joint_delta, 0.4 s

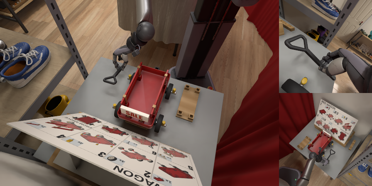R joints 112 111 52 106 37 78 -49, 312 -575 83, 33 -11 -94, -42 -91 -5, 5, tips 13 30 104, 20 47 105, 5 47 105, -8 36 47. Torso joints 801. Base. Camera 792 -516 653, -51 3 -86, 6 100 0

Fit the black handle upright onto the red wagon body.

R493616512702308509661495t502516494i498491496m500492496r500500500 B500500500
